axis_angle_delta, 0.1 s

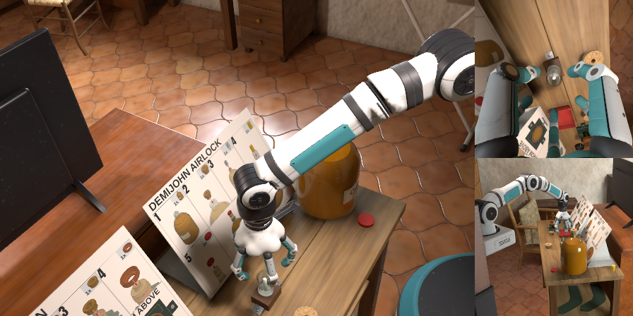R 771 53 147, 0 0 -100, 46 89 0, 81, tips 0 -49 147, 46 -15 147, 29 39 146, -28 39 147, -46 -15 146. Base. Camera 838 658 1033, -5 -74 -68, -98 16 -10

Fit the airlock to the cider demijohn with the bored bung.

position: 0.1 0.0 -0.2; rotation: -0.02 -0.99 -0.14 0.1; gripper: 8.0; thumb: 0.0 0.2 0.0; index: -0.1 0.0 0.0; middle: -0.1 -0.1 0.0; ring: 0.1 -0.1 0.0; little: 0.1 0.0 0.0
base: 0.0 0.0 0.0
